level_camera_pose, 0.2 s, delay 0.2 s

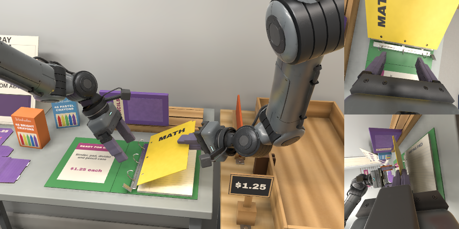R 32 520 734, -72 40 57, 45 89 -6, 5. L -131 546 744, 50 87 -6, -12 0 -99, 80. Base. Camera 1386, 0 51 86, 100 0 0
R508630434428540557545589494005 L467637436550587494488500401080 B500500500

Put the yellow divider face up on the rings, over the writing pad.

R508633434428540557545589494004
